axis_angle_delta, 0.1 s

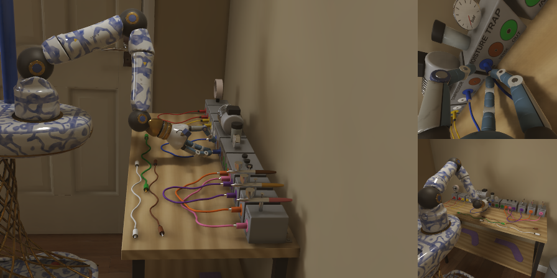R 631 -43 44, 92 7 -40, -40 -1 -92, 22, tips 0 -32 146, 10 10 150, -6 10 149. Base. Camera 420 -1585 660, 13 93 -35, 99 -11 6

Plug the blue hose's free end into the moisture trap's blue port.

position: 1.4 0.0 0.0; rotation: -0.06 -0.98 0.18 0.6; gripper: 0.7; index: -1.3 -0.3 -0.5; middle: 1.4 -0.5 -0.6
base: 0.0 0.0 0.0
